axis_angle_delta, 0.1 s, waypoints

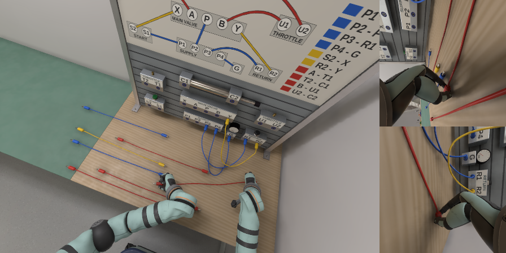R 694 -329 12, 21 -53 -82, 94 34 2, 1, tips 13 31 104, 13 51 106, 6 37 57. L 540 59 12, -19 54 -82, -94 -35 -2, 2, tips 12 -29 104, 14 -50 105, 6 -37 59. Base. Camera 399 -33 809, 50 8 -86, 33 -94 11

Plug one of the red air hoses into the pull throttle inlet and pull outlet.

right position: -1.4 3.5 6.0; rotation: 0.48 0.26 0.84 7.1; gripper: 0.0; thumb: 0.0 0.6 -0.2; index: 0.1 -1.0 -0.3; middle: 0.0 0.1 -0.4
left position: -0.1 -0.5 2.3; rotation: -0.30 0.17 -0.94 20.7; gripper: 0.1; thumb: 0.2 -1.0 -0.3; index: 0.2 1.0 -0.3; middle: 0.0 0.0 -0.5
base: -0.1 0.0 0.0
